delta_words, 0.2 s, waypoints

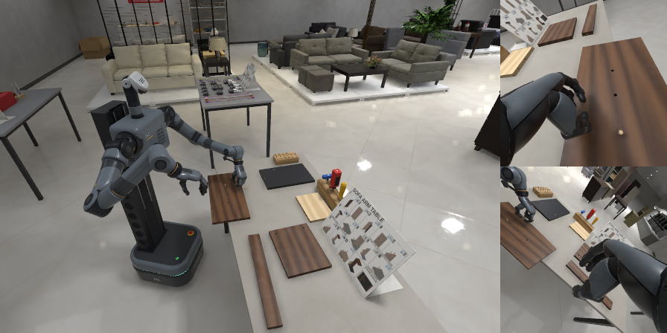R -250 694 857, 1 100 0, 92 -1 38, 41, tips 17 18 123, 26 76 124, 6 75 124, -15 76 121. L -110 1033 1327, -33 94 -8, -60 -14 78, 8, tips 17 -29 108, 25 -63 109, 6 -44 75, -13 -40 67. Base. Camera 1799, -1 56 83, 100 1 0

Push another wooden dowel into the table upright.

R right 0 close 1t500500500i500500500r500500500 L right 46 down 3 away 18 ccw 9 close 1t500500500i500500500m500500500r500500500 B499500500
